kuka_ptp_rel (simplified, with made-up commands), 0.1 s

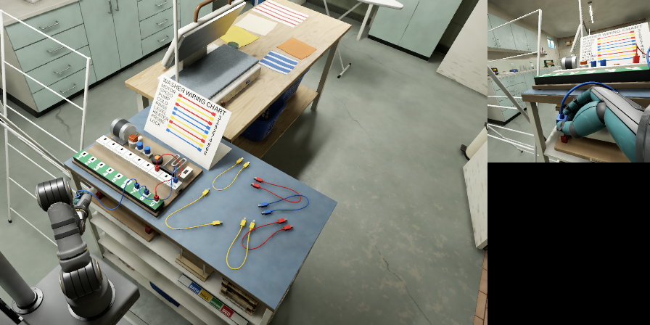R joints -60 42 0 129 21 -64 56, 333 396 889, 17 82 -55, 98 -7 19, 9, tips 13 28 104, 17 49 105, 4 50 105. Torso joints 574. Base. Camera -130 -549 2156, 62 28 -73, 53 -84 12

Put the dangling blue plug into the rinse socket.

PTP_REL {A1 4.18, A2 -4.49, A3 -1.68, A4 -0.44, A5 -13.14, A6 3.32, A7 4.71}
GRIP(0.0)
